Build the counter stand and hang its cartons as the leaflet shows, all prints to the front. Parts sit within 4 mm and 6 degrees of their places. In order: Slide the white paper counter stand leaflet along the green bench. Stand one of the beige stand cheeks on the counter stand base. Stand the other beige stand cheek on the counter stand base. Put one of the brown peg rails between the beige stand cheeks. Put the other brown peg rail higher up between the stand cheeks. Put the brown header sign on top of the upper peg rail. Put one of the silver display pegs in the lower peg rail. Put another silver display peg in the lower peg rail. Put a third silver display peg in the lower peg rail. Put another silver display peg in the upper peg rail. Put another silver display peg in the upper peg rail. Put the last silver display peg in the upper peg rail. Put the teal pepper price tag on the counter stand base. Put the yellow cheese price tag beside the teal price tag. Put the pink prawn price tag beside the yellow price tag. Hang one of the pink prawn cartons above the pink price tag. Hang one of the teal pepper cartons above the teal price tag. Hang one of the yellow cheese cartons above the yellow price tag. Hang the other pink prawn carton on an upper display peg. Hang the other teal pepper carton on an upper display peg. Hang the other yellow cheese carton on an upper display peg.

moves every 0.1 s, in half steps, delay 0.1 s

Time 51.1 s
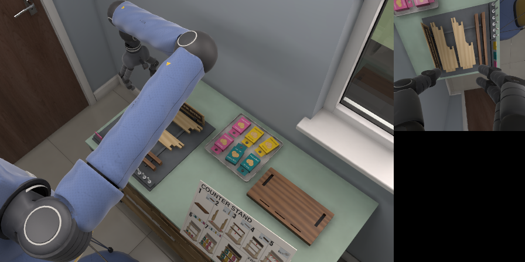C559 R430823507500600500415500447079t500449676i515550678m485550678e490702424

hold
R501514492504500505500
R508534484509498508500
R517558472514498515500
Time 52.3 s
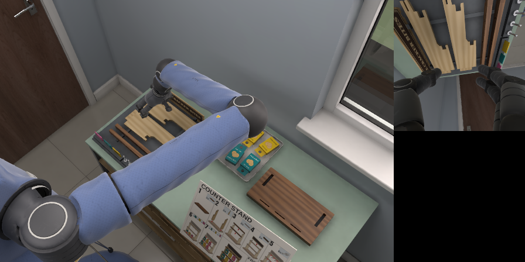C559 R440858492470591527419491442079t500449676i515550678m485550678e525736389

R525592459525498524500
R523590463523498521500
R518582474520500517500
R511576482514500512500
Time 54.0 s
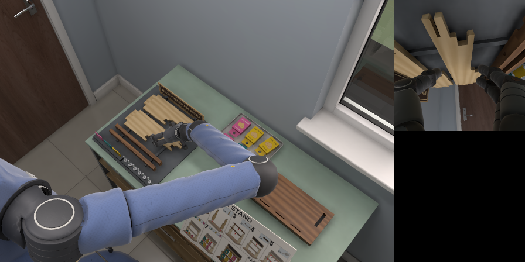C559 R448895482452574546422488438079t500449676i515550678m485550678e532768364

R500510500
R500522500
R498526501
R500520503
R498516501
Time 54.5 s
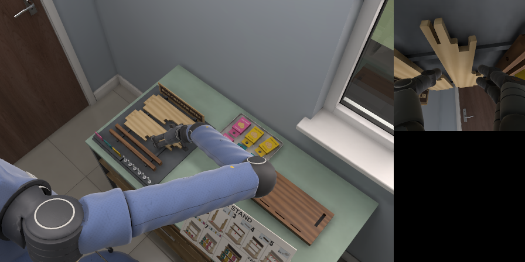C559 R448898482451574546422488438079t500449676i515550678m485550678e531770364

R496512498
R496506498
hold
R500498500
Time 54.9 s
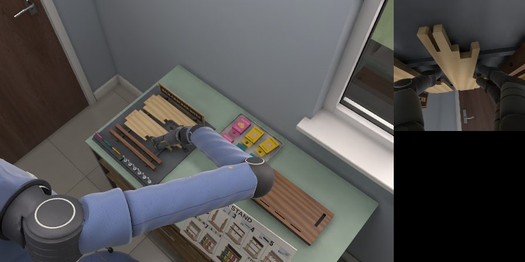C559 R448902482451574546423488438079t500449676i515550678m485550678e530772365

hold
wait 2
Rt500509500i500492500m500492500
Rt500512500i500488500m500488500
Rt500512500i500488500m500488500
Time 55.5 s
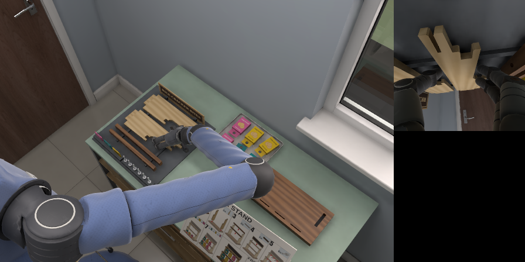C559 R448902483452574546422488438071t500453676i515546678m485547678e530772365

Rt500512500i500488500m500488500
Rt500501500i500499500m500501500
Rt500502499i500497499m500501500
Rt500505498i500494498m500500499
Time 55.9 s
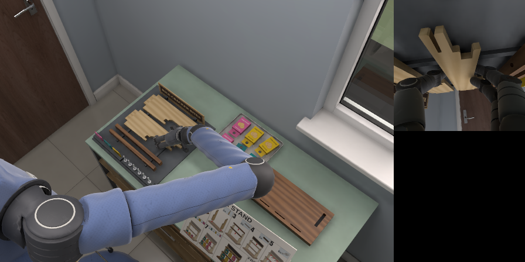C559 R448902483452574546422488438057t500460677i515541679m485537678e530772365

Rt500507498m500497499
Rt500508499i500492499m500495500
hold
Ri500491499
Rt500508499i500489499
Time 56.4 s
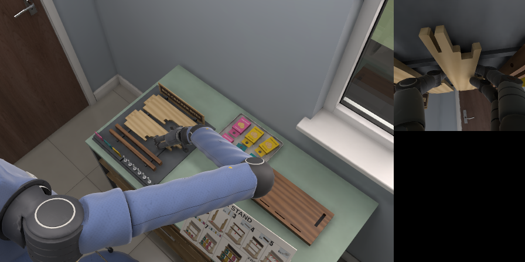C559 R448902483452574546422488438054t500461676i515541678m485534678e530772365

R497498500502500499500m500498499
hold
hold
R496492501
R496484501498500497500
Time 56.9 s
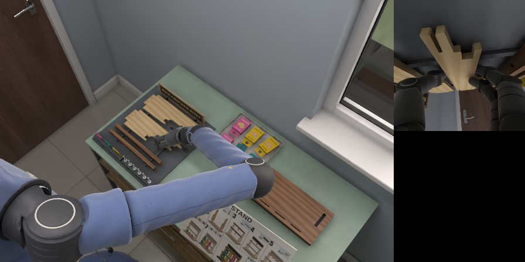C559 R448902483452574546422488438052t500461677i515541678m485532677e530772365

R492472503495502494500e502476516
R489458506494502492500e502464523
R484442509490500490500
R482428513486500485500
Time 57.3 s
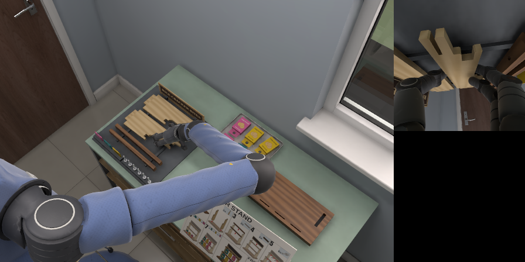C559 R447897483455577545421489439052t500462677i515541679m485532677e530768367

R475416521484500482500
R469410528482500479500e476422582
R459408535480500480500e463418597
R454408542479500478500e448414608
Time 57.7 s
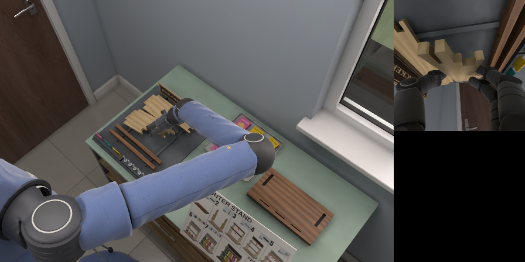C559 R443881487464586537420492441052t500462677i515541679m485532677e529754378

R450414547479500478500
R444420552479500478500
R437428556479500478500
R432436560478500477500
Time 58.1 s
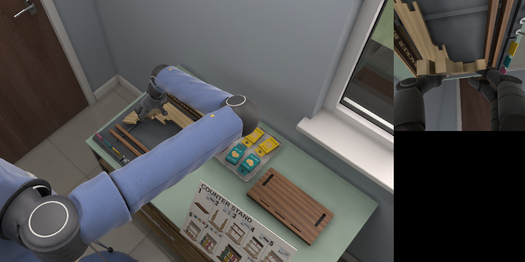C559 R434864497476594524419495442052t500462677i515541679m485532677e517738400

R429446562481500477500e372444620
R426454565482500479500e367466609
R428462564483500480500e364484598
R428470561485500484500
